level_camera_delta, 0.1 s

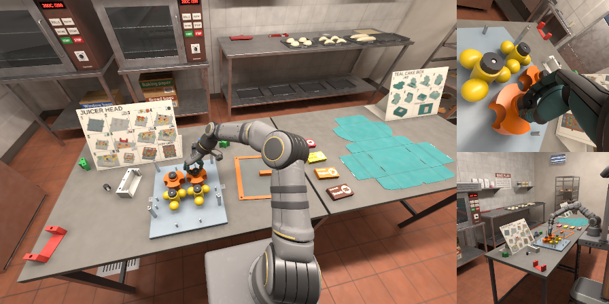R -145 619 464, 0 100 0, -95 0 -31, 24, tips 11 20 104, 18 56 105, 3 56 105. Base. Head -12 47. Camera 713, 0 73 68, 100 0 0

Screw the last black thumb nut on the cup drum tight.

R501500499500574500485t503514496i499490497m500497499 B500500500
